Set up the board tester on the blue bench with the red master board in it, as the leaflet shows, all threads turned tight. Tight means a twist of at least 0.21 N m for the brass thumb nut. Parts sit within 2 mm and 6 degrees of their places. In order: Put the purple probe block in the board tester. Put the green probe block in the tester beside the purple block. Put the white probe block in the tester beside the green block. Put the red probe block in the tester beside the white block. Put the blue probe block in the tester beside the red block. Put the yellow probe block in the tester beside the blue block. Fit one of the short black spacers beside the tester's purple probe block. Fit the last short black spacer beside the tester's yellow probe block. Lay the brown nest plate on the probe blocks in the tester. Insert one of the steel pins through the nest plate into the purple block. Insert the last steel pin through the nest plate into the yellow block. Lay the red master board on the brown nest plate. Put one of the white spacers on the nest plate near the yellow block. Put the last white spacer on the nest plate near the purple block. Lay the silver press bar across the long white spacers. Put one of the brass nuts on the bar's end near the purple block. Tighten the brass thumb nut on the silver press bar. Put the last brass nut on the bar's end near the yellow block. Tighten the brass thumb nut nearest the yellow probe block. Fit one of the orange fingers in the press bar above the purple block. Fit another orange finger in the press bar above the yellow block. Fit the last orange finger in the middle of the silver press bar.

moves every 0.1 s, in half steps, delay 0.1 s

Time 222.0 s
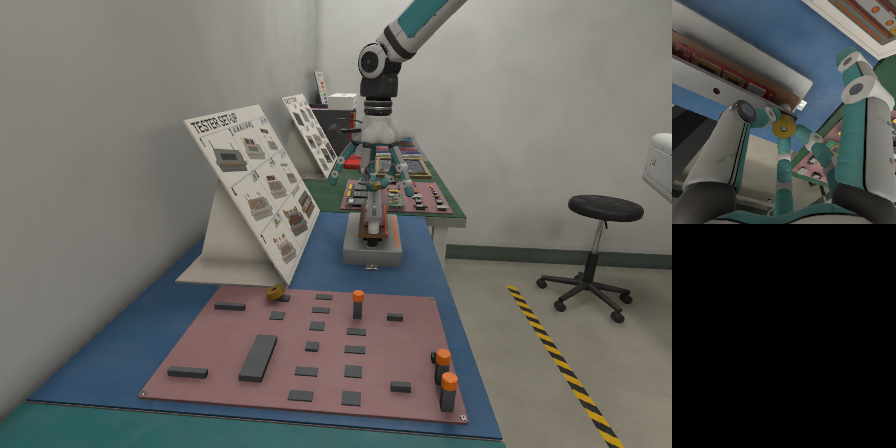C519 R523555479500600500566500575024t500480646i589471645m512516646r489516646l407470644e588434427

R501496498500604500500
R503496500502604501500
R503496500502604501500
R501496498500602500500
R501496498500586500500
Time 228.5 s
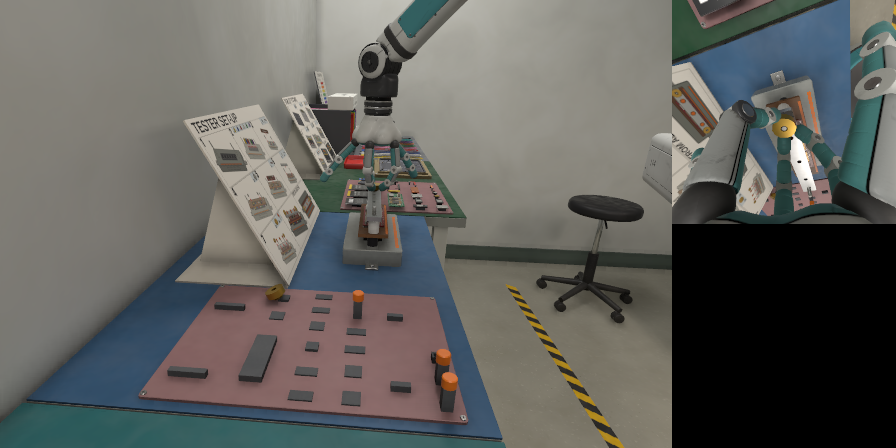C519 R522555479500600500515500401025t500480646i607466634m513517645r488516645l394466635e588433427

R501496498500604500500t500515492i494502504m492489494r507490495l506502504
R501496498500604500500i494502504m492490494l506502504
R503498500500604500500t500514493i493502504r507492495l506502504
R503498500500602500500t500513493i493502504m493491494r506492495l507502504
R503496497500602500500i494502504r506493495
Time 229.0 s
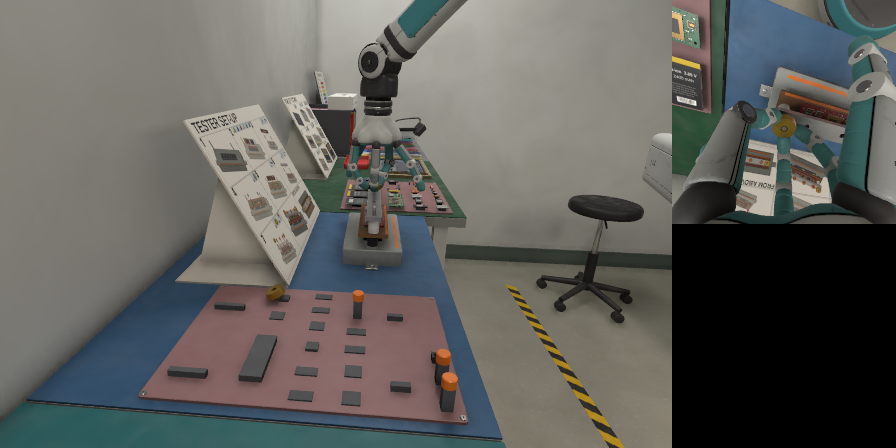C519 R523555479500600500421500439024t500481646i597469641m512517646r488516645l403469642e588434427

R501498498500604500500t500512494i495501503m494492495
R501498498500604500500t500511494i495501503l504501502
R501496498500604500500i495501502r506494496
R501496498500604500500l503501501
R501498498500604500500
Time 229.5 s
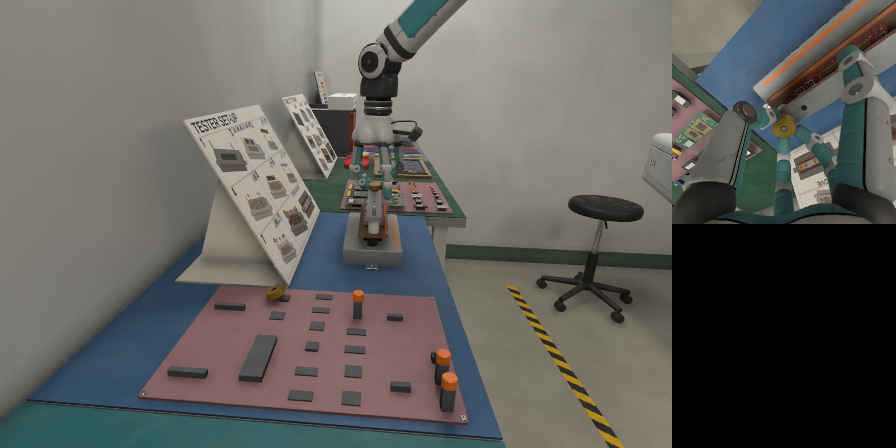C519 R523555479500600500405500531024t500481646i589471645m512517646r488516645l409470645e588434427

R501496498500604500500
R501496498502604501500
R501496498502602501500
R501496498500602500500
R501498498500604500500
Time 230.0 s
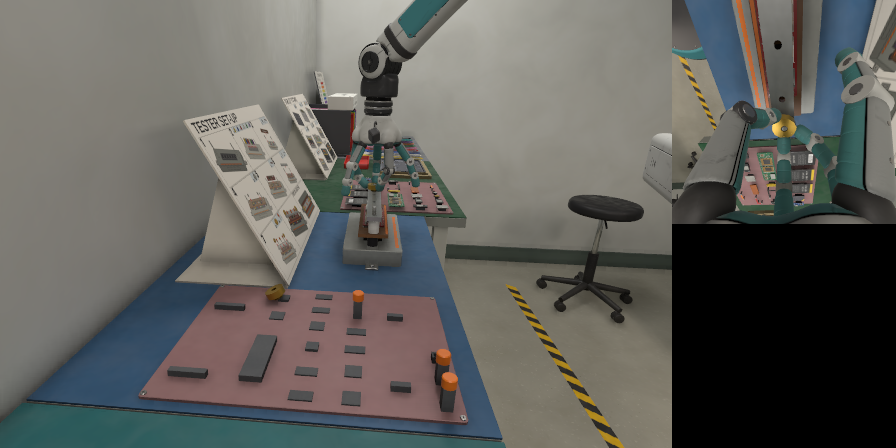C519 R523555479500600500463500593024t500481646i588471645m512517646r488516645l410471645e588433427

R501496498500604500500
R501496498500604500500
R501496498500604500500
R501496498502604501500
R503496500502604501500
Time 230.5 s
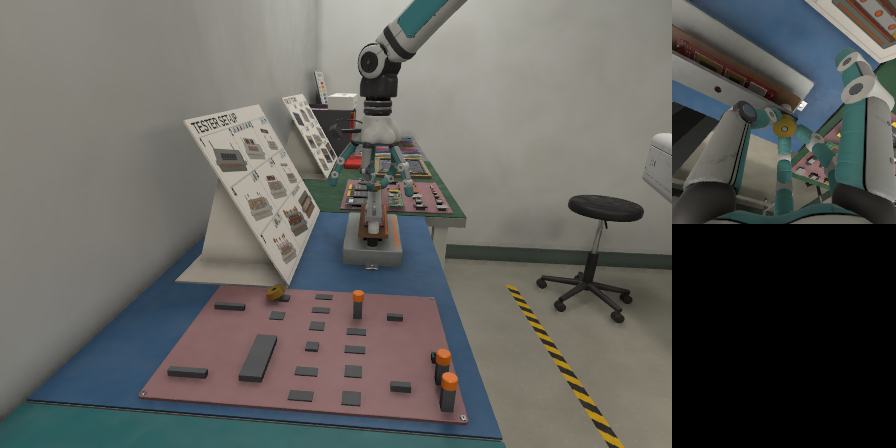C519 R523555479500600500564500577024t500481646i588471645m512517646r489516645l410471645e588434427

R503496500500602500500
R503496500500602500500
R503496500500604500500
R503496500502604501500
R503496500500604500500r505492496l501500501
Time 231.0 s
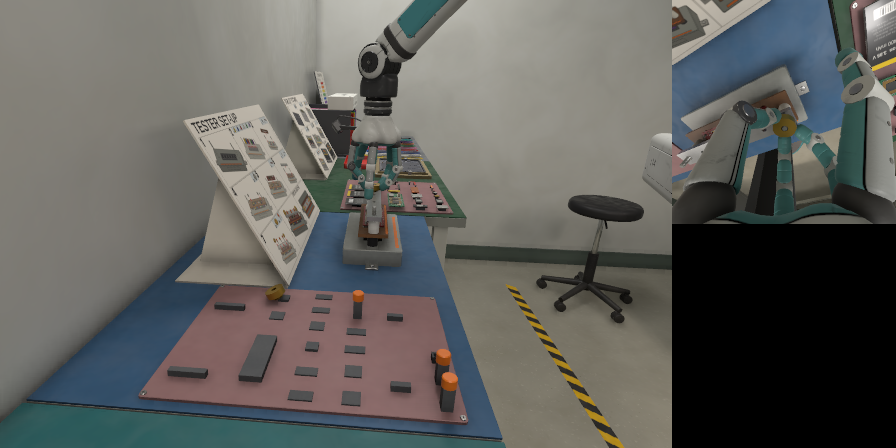C519 R522555479500600500600500491024t500481646i588471645m513517646r489516645l410471645e588433427

R503496500500576500500
R503496500500534500500
hold
hold
Rt500507497m495494497r503495497
R503496500500498500500t500502499m499498499r501499499
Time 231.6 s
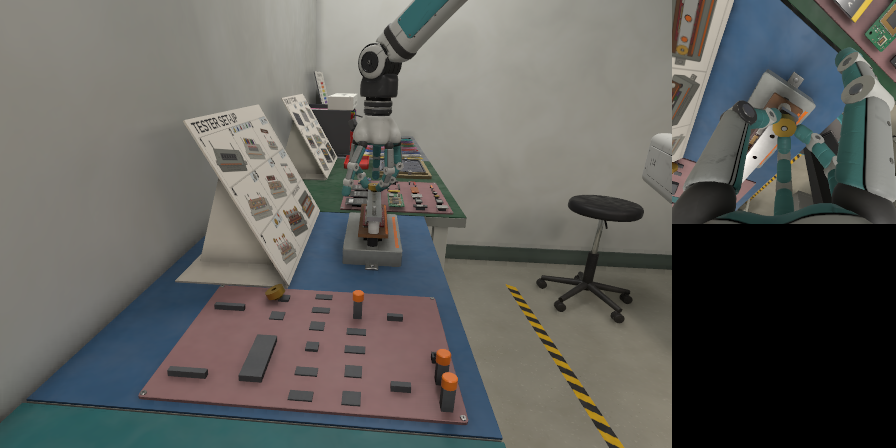C519 R522555479500600500591500458024t500480646i588471645m512517646r489516646l411471645e588434427

R503496500500494500500t500500499m500501500r500501500
R501498498500486500500t500500499m501501500r500501500
R501498498500452500500t500500499r500501500
R503498500500414500500t500499500m501501500r499501500
R503498500500398500500t500497500i502500499m501502500r498502500l498500499
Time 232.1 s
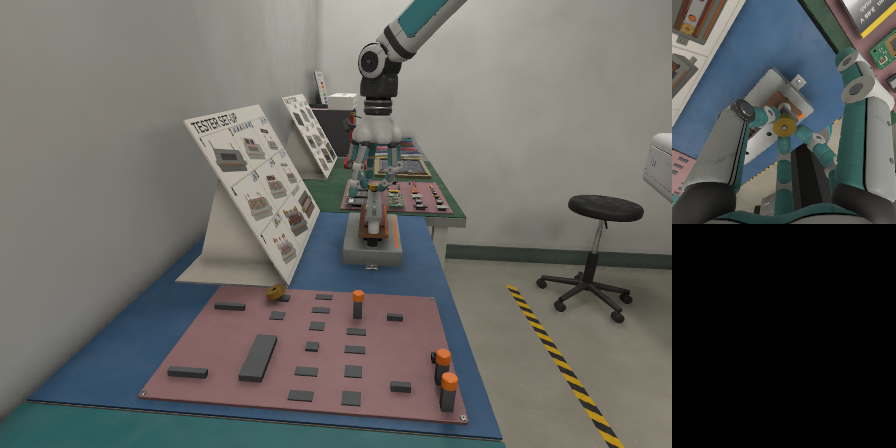C519 R523555479500600500600500493028t500478646i588471645m513518646r487517646l411471645e588434427

R503498500500396500500m501501500
R501500498500394500500
R500500500499394502500t500499500i509497495r499501500l490497494
R503498500499394502500i512496493m500501500r499502500l487495492
R503498500500396500500t500499501i516494490l487496492
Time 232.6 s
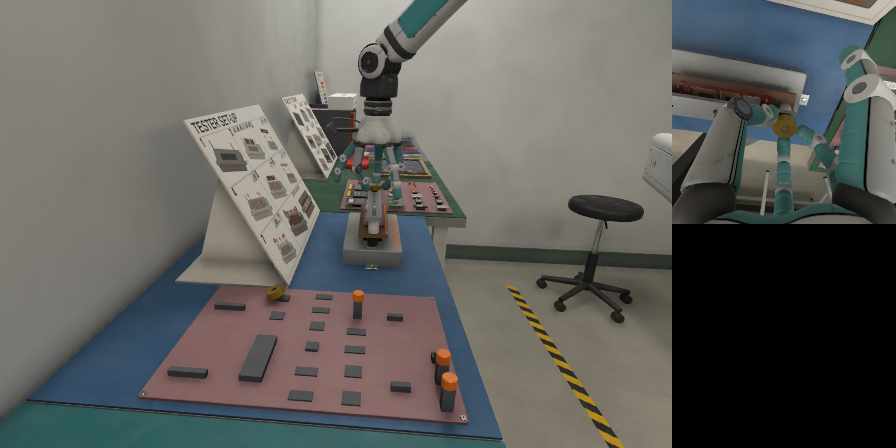C519 R523555479500600500561500579033t500476646i597469641m514519646r486519646l402468641e588434427

R503498500500396500500m501501501l488496491
R500500500500394500500i508497494r500501501l490497492
R502498501500394500500i507498495
R503498500500394500500
R503498500500396500500l498499498
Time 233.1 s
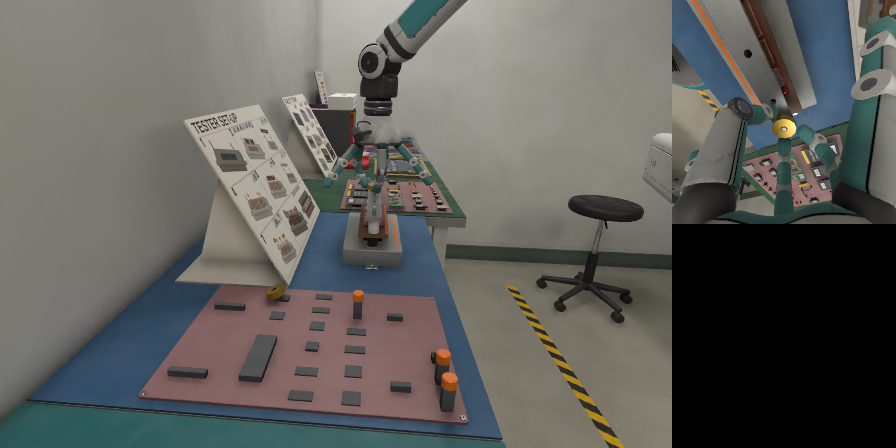C519 R523555479500600500467500594035t500475647i612463630m515521647r485521647l389464630e588434427

R501498498500396500500
R501498498500394500500i501500499
R501498498500394500500
R503500500500394500500
R503500500500396500500i502499497
